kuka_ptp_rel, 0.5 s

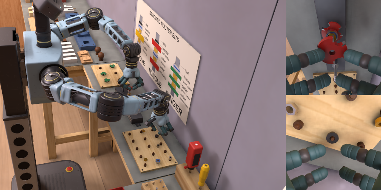R joints 103 56 -119 92 95 -62 -80, 539 -298 37, 16 7 -98, -41 91 0, 17, tips 19 -16 109, 19 17 110, -19 16 109, -19 -16 109. L joints 109 11 -109 86 -66 68 66, 462 -47 121, -1 -17 -99, 100 -5 0, 22, tips 19 20 109, 19 -18 110, -19 -11 105, -19 11 105. Torso joints 651. Base. Camera 6 -1347 1044, 31 76 -57, 94 -32 9

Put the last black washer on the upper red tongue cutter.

R: PTP_REL {A1 -0.01, A2 -0.05, A3 0.01, A4 -0.01, A5 -0.01, A6 -0.02, A7 0.04}
L: PTP_REL {A1 1.22, A2 -2.65, A3 -1.76, A4 0.24, A5 -2.31, A6 0.70, A7 2.25}
L: GRIP(7.4)
